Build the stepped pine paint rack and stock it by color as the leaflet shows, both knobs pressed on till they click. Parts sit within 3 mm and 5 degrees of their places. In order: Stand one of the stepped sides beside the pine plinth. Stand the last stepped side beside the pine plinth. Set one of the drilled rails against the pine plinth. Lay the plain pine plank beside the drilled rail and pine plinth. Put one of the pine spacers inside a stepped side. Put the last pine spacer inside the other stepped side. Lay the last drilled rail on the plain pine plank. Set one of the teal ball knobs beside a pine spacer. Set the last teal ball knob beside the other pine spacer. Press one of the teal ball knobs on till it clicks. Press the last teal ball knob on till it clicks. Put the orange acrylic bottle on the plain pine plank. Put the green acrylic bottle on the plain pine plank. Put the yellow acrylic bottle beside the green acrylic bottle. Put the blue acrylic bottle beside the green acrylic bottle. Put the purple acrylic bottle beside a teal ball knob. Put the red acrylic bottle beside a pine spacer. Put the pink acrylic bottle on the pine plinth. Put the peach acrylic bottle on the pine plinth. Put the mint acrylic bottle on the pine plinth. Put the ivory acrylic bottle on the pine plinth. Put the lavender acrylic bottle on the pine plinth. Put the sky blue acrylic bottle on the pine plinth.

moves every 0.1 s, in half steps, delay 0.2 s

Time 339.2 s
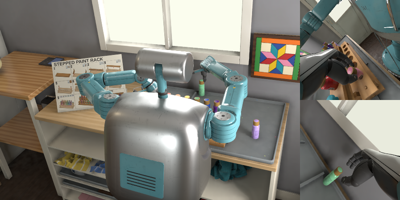C532 R549736677502595531505469595039t515520625i524574625m506574626e573693570 L490741599501600500409500541025t515473625i524434625m506433625e398698612

R499516507 L487458510500504500500t500507500i500494500m500494500
L474460525500508500500m500495500
L453462547500512500500
L440464566500516500500
L436474581498518501500i500499500
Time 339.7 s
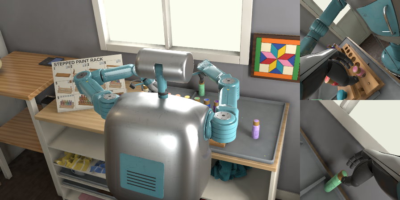C532 R547739681502594534506466594039t515520625i524574625m506574626e565697572 L487732602501600501410501544037t515479625i524427625m506427625e396695612

R500502500 L437488590499522503500e490494493
L445504597501524502500
L452518603501522502500
L462528605499520503500
L467528607501516502500
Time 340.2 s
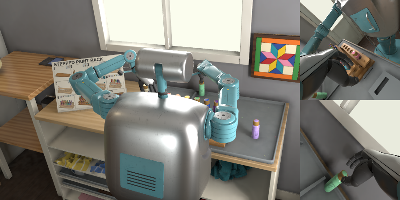C532 R547740681502594534506466594039t515520625i524574625m506574626e565697572 L471728625502600500420501560039t515480625i524426625m506426625e392694609

L472526609501512502500
L475524605502508504500
L480522592502506504500
L484520573
L492524545
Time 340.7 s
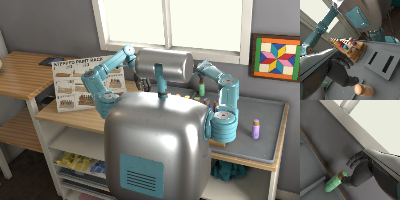C532 R547740681503594534506466594039t515520625i524574625m506574626e565697572 L462734652501600499428502569039t515480625i524426625m506426625e405697616

L497526523e519498507
L500520509
hold
hold
hold
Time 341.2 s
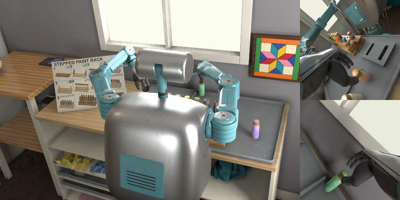C532 R547740681502594534506466594039t515520625i524574625m506574626e566698572 L461739661500600499428501570039t515480625i524426625m506426625e414697620

hold
L499514498
L499528498t500496500i500502500m500503500
L500534500t500494500i500505500m500505500
L502528499m500505500
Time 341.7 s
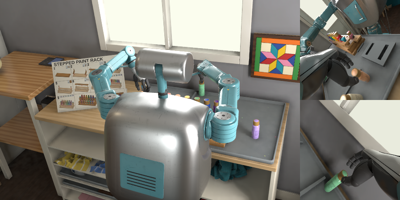C532 R547740681502594534506466594039t515520625i524574625m506574626e566697572 L461741661500600499428500570039t515480625i524426625m506426625e414697619

L502516499t500495500i500505500m500505500
L500506500t500495500i500505500m500505500
Li500505500m500505500
Lt500500499i500505500m500505500
Lt500498499i500501499m500501499
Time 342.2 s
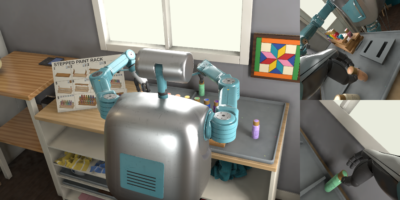C532 R547740681502594534506466594039t515520625i524574625m506574626e566697572 L461746661500600499428500570024t515473625i524434625m506434625e414700619

Lt501493498i499501499m500502499
Lt501487497i499502499m500502498
L500496500i499504499m500504498
L500480500t501490498
L499462498
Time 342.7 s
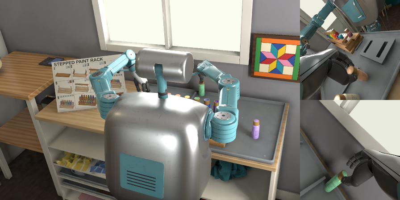C532 R547740681502594534506466594039t515520625i524574625m506574626e566698572 L461746661500600499428500570022t515471624i524434625m506435625e414700619

L500456489
L504458479502502499500
L508456455
L512448433504504498500
L515444416504504498500e445480476
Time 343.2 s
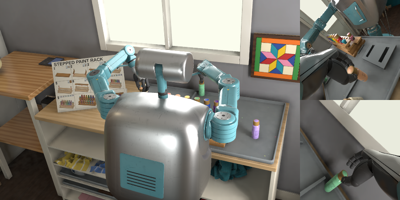C532 R547740681502594534506466594039t515520625i524574625m506574626e566697572 L461737657500600500429500570022t515471624i524434625m507435625e411697619

L518442409504504498500
L521444405503506497500
L523444404503506497500
L526446407504506498500
L533446406504506498500
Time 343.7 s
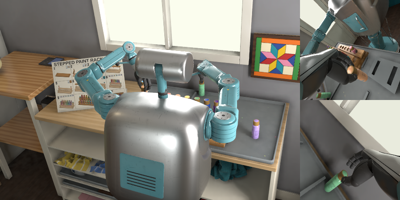C532 R547740681502594534506466594039t515520625i524574625m506574626e565697572 L466722635502600505432497573022t515471624i524434625m507435625e398693613

L540452408503508497500e503478501
L549460408505508496500e514476507
L561472411505508496500e532478517
L572484417505506496500
L581500426504506498500
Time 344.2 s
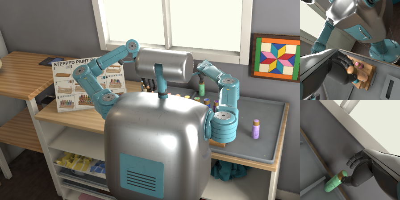C532 R547740681502594534506466594039t515520625i524574625m506574626e565697572 L476710611504599511436494577022t515471624i524434625m507435625e398688612

L585512436505506498500
L580522449505506496500
L566528462503506497500e558498518
L543536479t499491498
L522542490
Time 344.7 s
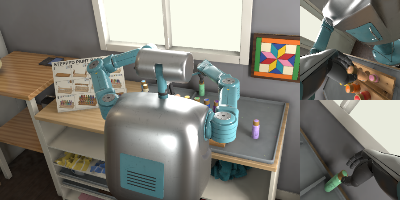C532 R547740681502594534506466594039t515520625i524574625m506574626e565697572 L497712594506599515440492580022t515471624i524434625m507435625e414684619

L507548497
L502550499
L500546500
L498538501
L500522500
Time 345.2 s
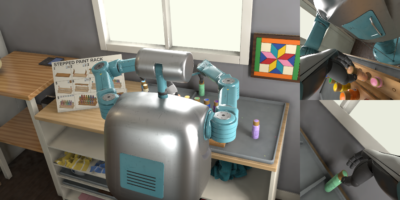C532 R547740681502594534506466594039t515520625i524574625m506574626e565697572 L501724592507599515441492580022t514471624i524434625m507435625e419689621

hold
hold
hold
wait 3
R500514500 L499506498502500499500
R500528500t500505500i500498500m500497500 L501514497
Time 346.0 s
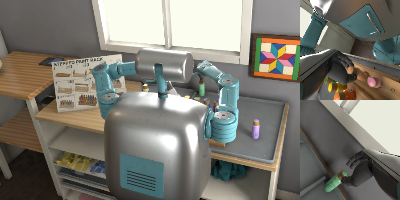C532 R547740681502594534506466594039t515520625i524574625m506574626e565697572 L501728592507599515441492580022t514471624i524434625m507435625e418692621

R500534500t500507500i500496500m500495500 L500516496t501491498
R500528500i500496500m500495500 L497514493
R500516500t500505500i500496500m500494500 L497512493498500501500
R500506500t500505500i500496500m500494500 L499512498495500502500
Rt500500499i500496501m500494500 L503514507489500505500e505506502
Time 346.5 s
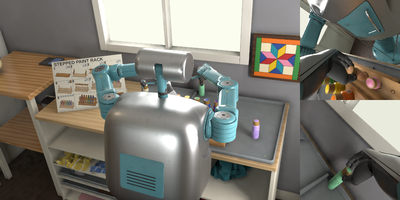C532 R547746681502594534506466594030t515526625i524570625m506570626e564701572 L501731591507598516441491580022t514471624i524434625m507435625e418693621

Ri500496500m500500499e501492502 L506518513485500507500e507510501
Ri500494500 L507524515485500507500e510516502
Ri500498499m500498499 L505530511487500506500
Rt501505499i499498499m500495499 L505530511489500505500
R500496500t501508499i499497499m500494499 L504526509491500504500t501493498i500504499m500503499
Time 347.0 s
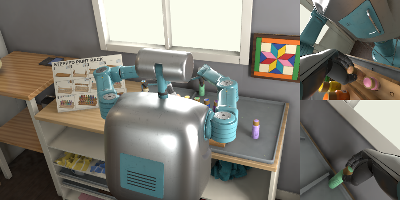C532 R547746681503594534506466594026t515525624i524565626m506567625e564700572 L502736593503600506441497581022t515471624i524434625m507435625e419696621

R499482498m500496499 L502516505t500498500i500501500m500501500
R498464495500498500500 L501504502t500501500i500499500m500499500
R493450479497492499500t500508498 Lt500501500i500498500m500499500
R486444460495484498500 L500496500t500502500i500498500m500498500
R482436440494478496500t500509498i499496499m500496499 L500480500t500502500i500497500m500497500
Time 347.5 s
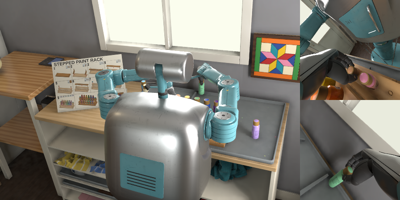C532 R547743680502594534506466594023t515526624i524564625m506564625e566698572 L502741594500600500442500581024t515472624i524434625m507434625e421700621

R475430426492472497500t500510498 L498464501m500498500
R472426418492470497500m500495498e565446464 L488462508500494500500t500506500i500495500m500494500
R471428416491470495500t500511498i500495499m500494498e555446462 L472466517500488500500
R471430416491472495500e545450464 L451464533500480500500
R470434415489472496500e539458465 L434462547500472500500t501502500
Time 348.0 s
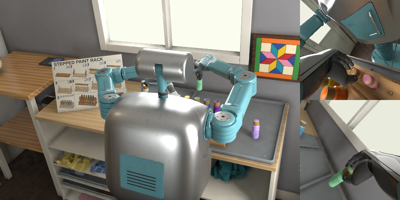C532 R542726665499596530486471595022t515527624i524564625m506565625e583687565 L501735595500600500440500580031t514475624i524429625m507430625e420697621

R470436413489472496500e533458466 L424466560501466502500
R469438411489470496500 L422470566499464503500
R470440408490472498500 L428480574498462501500
R469444406489472496500 L436490581500462500500
R468450405491472495500 L446502590501464502500
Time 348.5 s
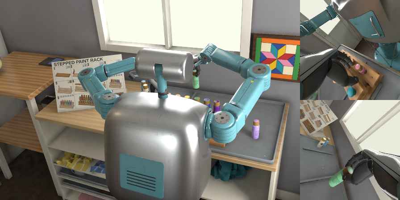C532 R534709642497597522461478590022t515527624i524563625m506564625e594675556 L484726608500600500422500562038t515480624i524427625m507426625e400693613

R469454402491470495500e517472470 L453512596501464502500e474496481
R470464399489470496500e516472471 L464518600500462500500
R471472397489468494500 L472520603500462500500
R474488398489466494500 L478524606501464502500
R479508404488466497500 L482524607503464501500
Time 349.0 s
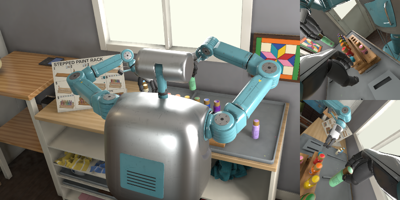C532 R526697616496599514439486578022t515527625i524563625m506564625e599668547 L471727632500600499405501532038t515480624i524427625m507426625e389693607

R486536414488466497500 L488522606503464501500
R493560426489466496500 L491520607503462501500
R502582442489468496500e520542491 L495518607501462502500
R506596456491470495500 L498518604500464500500
R507598471494476496500 L501516590502468499500
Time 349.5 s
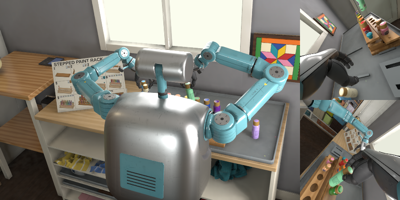C532 R522702592498600505418496557022t515527625i524563625m506564625e605672543 L465733660500600499400500499038t515480624i524427625m507426625e395695611

R507592481495482498500 L499518571503474501500
R505570491 L502520543503484501500
R503548497 L503524521e511502504
R499524498
L501504502
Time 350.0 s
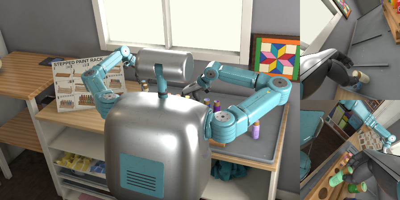C532 R524725584501600500409501541022t515527625i524563625m506564625e608685542 L464737680500600499404500473038t515480624i524427625m507426625e405696616

hold
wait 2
L500500500500498500500
hold
hold
R499508503503500507500 L498514501
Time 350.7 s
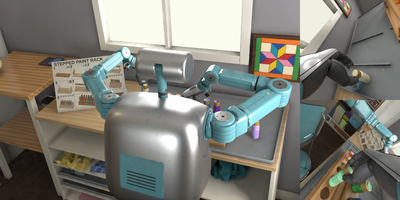C532 R524728584501600500409501541022t515527625i524563625m506564625e609687542 L465739681500600499404500473038t515480624i524427625m507426625e405696616

R497514503508500512500t501511497i499497499 L497528499t500497500i500502500m500503500
R495516504 L499534498t500494500i500505500m500505500
R493514503502498504500e502502499 L500528500m500505500
R493514503502498504500e500504500 L498518501t500495500i500505500m500505500
R496512502502500505500 L500506500t500496500i500505500m500505500
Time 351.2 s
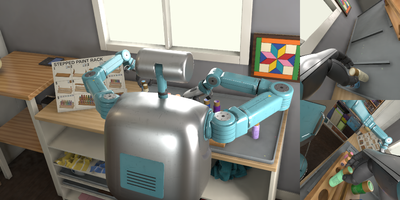C532 R523731585495600503409494541022t515527624i524564625m506564625e610690540 L464744681500600499404500472034t515477624i524429625m507429625e405698616

R505514496505500511500 Lt500496500i500505500m500505500
R513518494507500515500 Lt500499500i500505500m500502500
R515524493507500515500 Lt500498500i500501500
R513530494506500513500 Lt500494498i499501499m500502499
R511532495505500511500 Lt501489497i499503499m500504498
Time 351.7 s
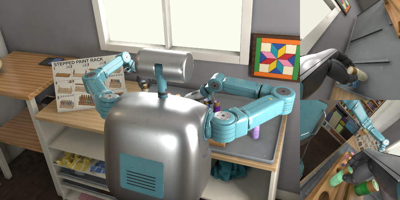C532 R523735585488599506409486540022t515527624i524564625m506564625e612695536 L464746681500600499404500472023t515473625i524435626m507435626e405699616

R509528496504500509500t501508498m500496498 L500496500t501489497i499504499m500505498
R505516498t500503500i500499500m500498500 L500480500i499505499
R502504499t500499500i500501500m500501500 L501460497m499506498
Rt500499500i500502500m500502500 L503452488
R500496500t500499500i500502500m500502500 L507452471501502502500
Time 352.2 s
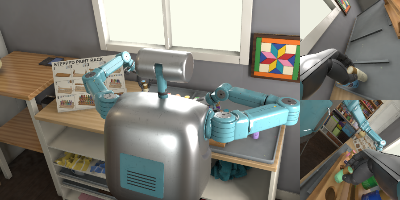C532 R525741584479597510411477539023t516526624i524564625m506564625e615702529 L464745681500600499404500472021t516471624i524435625m507435625e405698616

R500482500t500498500i500503500m500503500 L513446446
R502466499 L516440427501500502500
R515466493t500494500i500507500m500507500 L518436413501500502500
R532472488499498498500 L520438408502500504500e463470477
R556478479498496496500t500497500 L523438404
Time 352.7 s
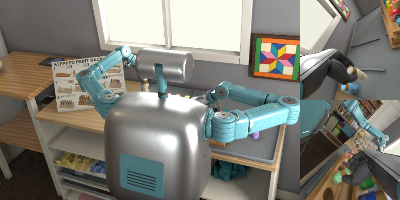C532 R526738584479597510411477539029t515524625i524568626m506568626e616700529 L467731671499600500404499473021t516471624i524435625m506435625e398693613

R575480473498496495500 L523440404500500504500
R589484469498496495500e520486423 L522444402500502504500
R597490467497494493500e516486423 L524446402500502504500
R600496468496492491500 L527450398500502504500
R601500470496492491500 L530456397500500504500
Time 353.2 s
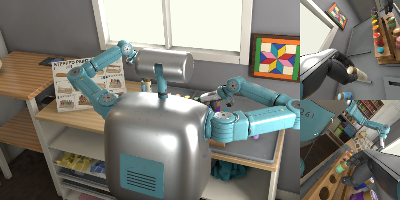C532 R541732578482598509409480537039t515520625i524574626m507574626e620697515 L472715646495600503404496473021t516471624i524435625m506435625e391687607

R601506477493492490500 L536466399500500504500t499490497m500505498
R604510482495490489500 L542474398501502506500
R603514491494490487500 L554486401501502506500e548458524
R604514497494492487500 L563496406501500506500
R604512506495494489500e500494504 L573508414502500504500
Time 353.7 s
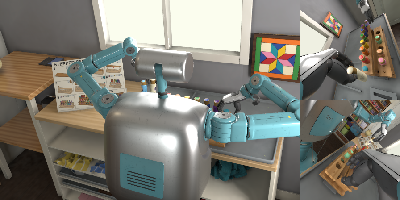C532 R568732571489599504405488530039t515520625i524574626m506574626e622696499 L481705619491599504404492473021t515471624i524435625m506435625e394680609

R600512512495494489500 L581518422502500504500
R586514516496496491500 L587526430502500504500
R567516514497496493500 L589532438502498504500
R540520511 L578532450
R518522505 L563532461500500500500
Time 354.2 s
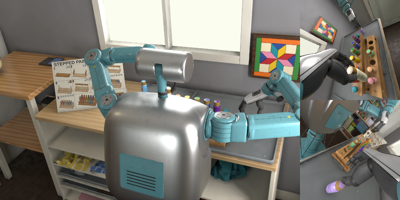C532 R594735573497600500403497525039t515520625i524574626m506574626e622695500 L500708597486599507404488473021t515471624i524435625m506435625e418669617

R505516502 L540536476e554500502
L521542488500500500500
R500502500501500497500 L507546497
L501550497
L500548500
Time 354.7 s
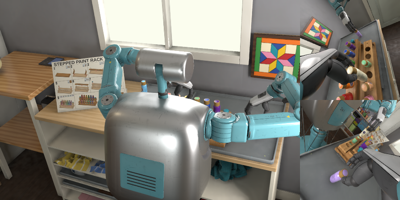C532 R600739574499600499403499524039t515520625i524574626m506574626e622697502 L515717588484598507405486472021t514471624i524435625m506435625e438668619

L500540500t501491498i500505498
L500522500
hold
hold
hold
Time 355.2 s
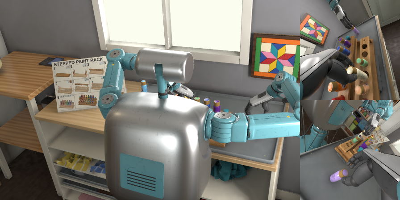C532 R600739574500600500403500524039t515520625i524574626m506574626e622697502 L515728588484598507405487472021t515471624i524436625m506435625e439674621

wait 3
R500514500 L504508500
R498528501t500505500i500497500m500497500 L509516500501500502500
R500532500t500507500i500494500m500494500 L510518498
R500528500 L509514496
R500516500t500506500i500494500m500494500 L505512496
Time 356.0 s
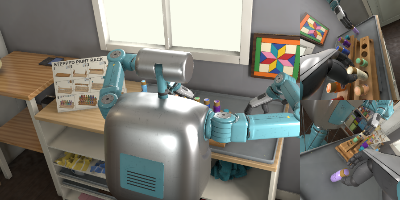C532 R600742574500600500403500524038t515520625i524573626m506573626e622698502 L516730588484598507405486472021t515472624i524436625m506435625e441675621

R500506500t500505500i500494500m500494500 L502512499498500496500
Rt500505500i500494500m500494500 L495514502495500489500
Rt500500499m500500499 L487516506493500485500
Rt500505498i499498499m500498498 L485524507493500485500
Rt500510497i499497498m500496498 L487530506494500487500
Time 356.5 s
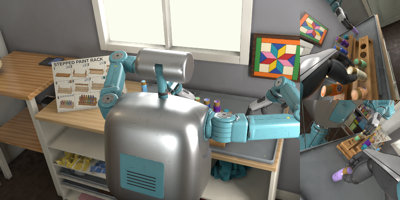C532 R600746574500600500403500524023t515527625i524564626m507565626e622699502 L517733588487599506405489472021t515472624i524436625m506435625e440678622

Ri499498499 L489530505495500489500
Ri499497499 L491528504496500491500t501492499i499503500m500504499e470524501
Rt501508498 L495516502498500495500t500497500i500501500m500501500
Lt500501500i500499500m500499500
Lm500499500
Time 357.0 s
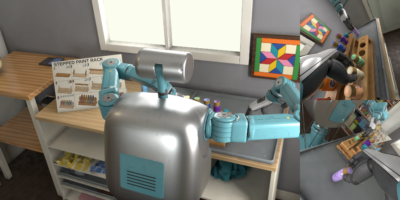C532 R600746574500600500403500524022t515528624i524564625m507566625e622699502 L514741589498600501404498473021t515472624i524436625m506435625e430687623

Lt500502500i500498500m500498500
Lt500502500i500497500m500497500
Lt500504500i500496500m500496500
hold
Li500498500m500498500
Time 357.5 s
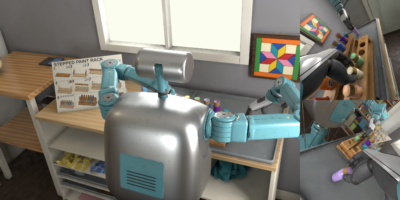C532 R600746574500600500403500524022t515528624i524564625m507566625e622699502 L514741589499600500404499473027t515474625i524433625m506432625e429687623

R500494500 L500492500i500498500
R500478500 L500472500m500499500
R491464500 L500450500t501501500
R473458499498500496500 L498434501
R450454496498500495500t501509498i500496499m499495498e501480502 L499428503t500503500i500497500m500497500
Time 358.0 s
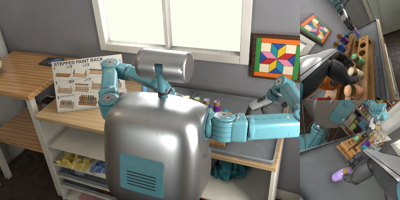C532 R600744574500600500403500524022t515528624i524564625m507566625e622698502 L514739589499600500404499473033t514477624i524429625m506429625e429685622

R426450492495500494500t501510498i500495499m499494498e501478506 L496436506
R410450485495500494500i499495499e500480511 L488446518500498500500t500502500
R401456481496498491500e499482518 L477448541
R398462482496498491500e498482529 L466446561500496500500
R394470488497500493500 L458452578499494498500
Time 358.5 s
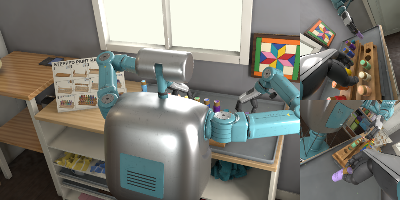C532 R585732572505600497403506524021t515529624i524564625m506565625e622693503 L513722591499600501404499472039t515480624i524426625m506426626e426676620

R394478499495500494500 L452468589499492498500
R396484514495500494500 L451486596500490500500
R406490525498502495500 L450500599501488502500
R426500525498502496500e475484572 L452512598500486500500e450520481
R452510519e480490548 L453522596500486500500e457520482
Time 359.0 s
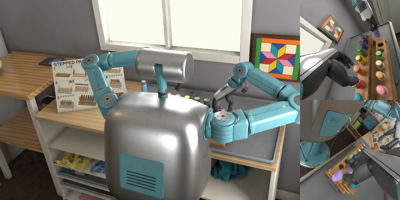C532 R558724570514599494404515523021t515529624i524564626m506565625e620689518 L502712611500600500406500467039t515480624i524426625m506426626e408677616

R476520511500500500500 L453528596500488500500e465522485
R493524503 L454532597501488502500
L456534597502488499500
R500504500 L455534595502488499500
L454536593500488500500
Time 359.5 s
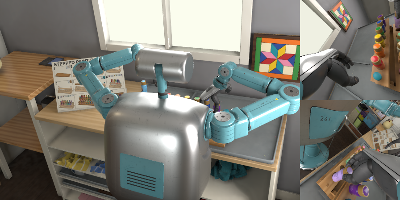C532 R546728574516598493404517523021t515529624i524564626m506565625e616688530 L489718637499600499410499456039t515480624i524426625m506426626e398683612

L455536595501488502500
L456532597503490501500
L455530595502492499500e510508507
L453528596502492499500
L453524596502492499500
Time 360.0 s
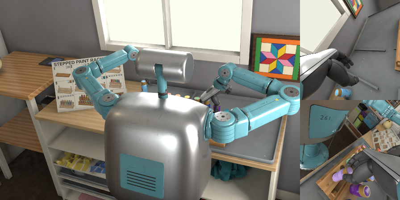C532 R546728575516598493404517523021t515529624i524564626m506565625e616688530 L477727662500600499415499447039t515480624i524426625m506426626e397689612

L454524593500494500500
L457524585500494500500
L467522568
L479520547503498501500
L491526524
